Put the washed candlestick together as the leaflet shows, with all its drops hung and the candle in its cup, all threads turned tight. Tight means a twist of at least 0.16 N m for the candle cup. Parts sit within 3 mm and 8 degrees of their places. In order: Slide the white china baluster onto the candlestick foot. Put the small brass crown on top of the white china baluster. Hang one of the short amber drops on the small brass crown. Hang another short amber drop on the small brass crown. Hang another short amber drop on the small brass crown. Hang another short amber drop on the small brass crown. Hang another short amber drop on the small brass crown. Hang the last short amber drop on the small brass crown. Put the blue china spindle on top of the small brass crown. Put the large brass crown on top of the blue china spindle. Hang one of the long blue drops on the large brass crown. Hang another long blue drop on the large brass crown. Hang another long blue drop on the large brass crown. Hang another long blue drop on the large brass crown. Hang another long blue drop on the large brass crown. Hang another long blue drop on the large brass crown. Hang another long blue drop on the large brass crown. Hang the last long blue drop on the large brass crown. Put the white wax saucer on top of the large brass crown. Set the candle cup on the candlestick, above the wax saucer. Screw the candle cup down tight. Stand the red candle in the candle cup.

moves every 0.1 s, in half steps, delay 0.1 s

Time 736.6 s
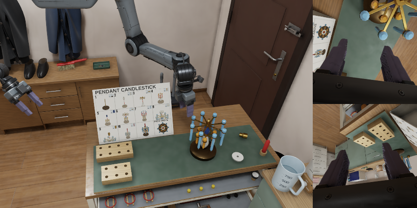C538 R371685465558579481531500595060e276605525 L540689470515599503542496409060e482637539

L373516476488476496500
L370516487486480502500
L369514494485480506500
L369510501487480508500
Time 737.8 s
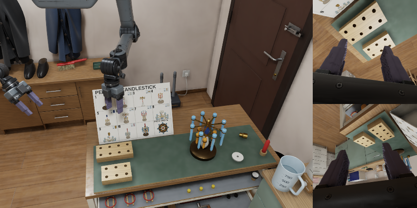C538 R371685465558579481531500595060e276605525 L456690474500599485583492445060e470635571

L443486522500490513500
L472492511500496507500
L493496502500498503500
L499500502
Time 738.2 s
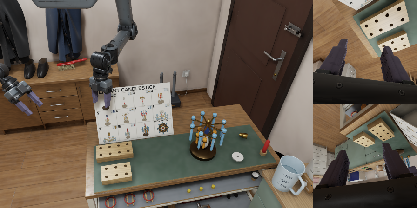C538 R371685465558579480531500595060e276605525 L442686479492598484588500452060e467634576

hold
B500501500
B501504500
B503510500
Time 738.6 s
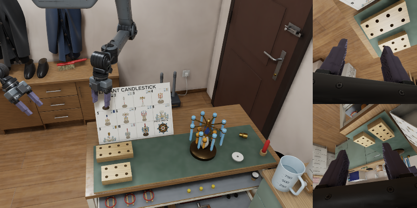C538 R371685465558579480531500595060e276605525 L442686479491598485588500453060e467634576

B504517500
B505524500
L503500500 B507531500
B509538501
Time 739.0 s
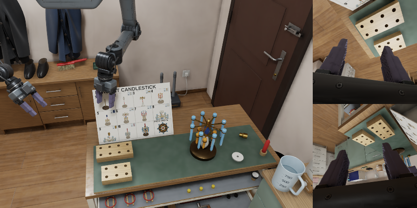C538 R377685464558579481531500595060e283605523 L449686478491598485588500453060e474634574

B510544501
B511549500
B512553500
B513557500
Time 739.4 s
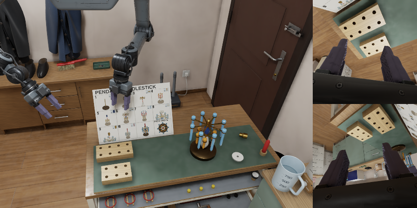C538 R397685460558579481531500595060e302605519 L468686474492598485588500453060e493634571

B514561500
B515564500
B516566500
B516568500
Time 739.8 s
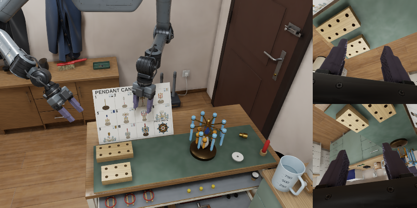C538 R424685455558579481531500595060e329605514 L495686469492598485588500453060e520634565

B516569501
B516569501
B516568500
B515566500
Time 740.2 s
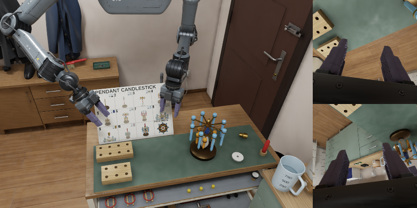C538 R455685449558579481531500595060e360605508 L526686463492598485588500453060e550634559

B514564500
B514562500
B514558500
B513554501
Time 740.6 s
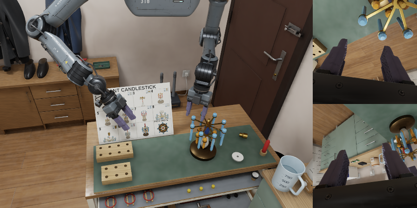C538 R487685442558579481531500595060e395605501 L558686457492598485588500453060e585634553

B511549501
B510544500
B509538500
B507532500
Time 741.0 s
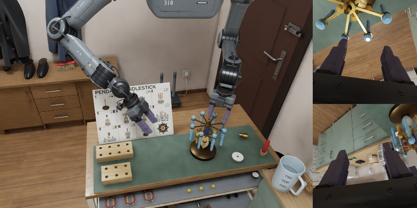C538 R506685439558579481531500595060e411605498 L578686453492598485588500453060e601634550

B506525500
B504518500
B502511500
hold
